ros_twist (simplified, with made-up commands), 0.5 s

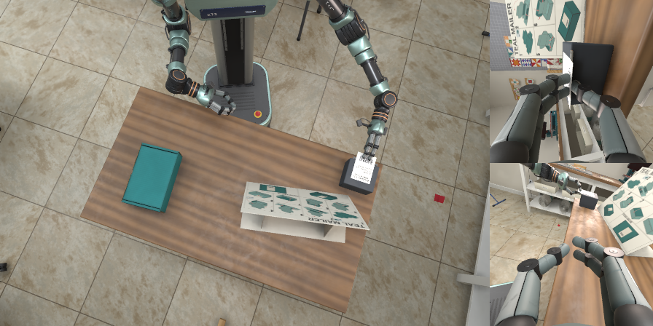R 390 -30 134, 35 86 -36, 93 -27 27, 4, tips 0 -11 145, 12 10 146, -12 10 146. L 619 493 76, 89 -40 -21, -19 8 -98, 0, tips 0 6 145, 12 -9 146, -12 -9 147. Base. Camera 923 -15 1327, -24 1 -97, 8 100 -1

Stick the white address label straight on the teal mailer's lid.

right_twist: {linear: {x: 0.000, y: 0.000, z: 0.000}, angular: {x: 0.00, y: 0.00, z: 0.00}}
right_gripper: {position: 0.004}
right_thumb: {thumb_x: 0.000, thumb_y: 0.000, thumb_z: 0.000}
right_index: {index_x: 0.000, index_y: 0.000, index_z: 0.000}
right_middle: {middle_x: 0.000, middle_y: 0.000, middle_z: 0.000}
left_twist: {linear: {x: 0.000, y: 0.000, z: 0.041}, angular: {x: 0.00, y: 0.00, z: 0.00}}
left_gripper: {position: 0.000}
left_thumb: {thumb_x: 0.000, thumb_y: 0.000, thumb_z: 0.000}
left_index: {index_x: 0.000, index_y: 0.000, index_z: 0.000}
left_middle: {middle_x: 0.000, middle_y: 0.000, middle_z: 0.000}
cmd_vel: {linear: {x: 0.000, y: 0.000}, angular: {z: 0.000}}
